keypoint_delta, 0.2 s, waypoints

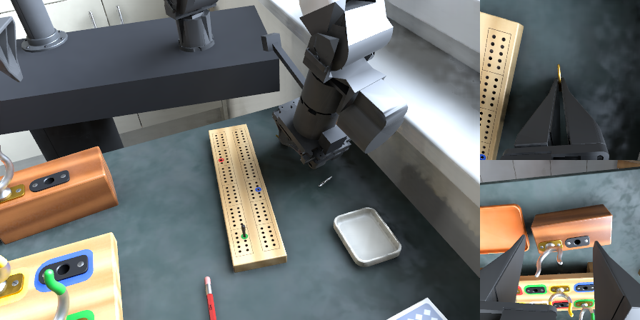R -344 234 441, 2 100 -4, 99 -2 14, 75. L 36 411 499, -17 95 27, 86 0 51, 4. Camera 425, -6 67 74, 100 9 0

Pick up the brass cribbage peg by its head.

L499486499503502495509501503
